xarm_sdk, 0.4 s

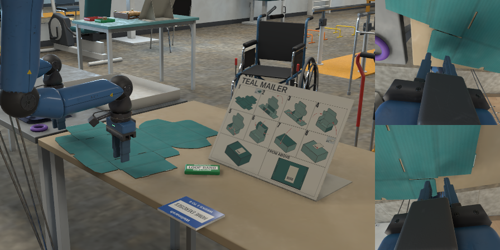R 337 -188 51, 2 7 -100, -5 -100 -7, 30. L 338 203 55, 1 -9 -100, -3 -100 9, 30. Base. Camera -512 -1417 639, 64 70 -31, 74 -68 0
right.set_servo_cartesian([337.2, -188.1, 51.2, -175.8, -1.2, -2.8])
right.set_gripper_position(272)
left.set_servo_cartesian([338.3, 203.1, 54.7, 174.8, -0.8, -1.7])
left.set_gripper_position(267)
base.move(0.0, 0.0, 0.0)

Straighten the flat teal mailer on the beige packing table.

right.set_servo_cartesian([381.0, -167.8, 30.5, -179.6, -3.9, -7.6])
left.set_servo_cartesian([396.8, 197.2, 41.8, 178.0, -2.9, -5.7])
base.move(0.1, -0.1, 0.0)
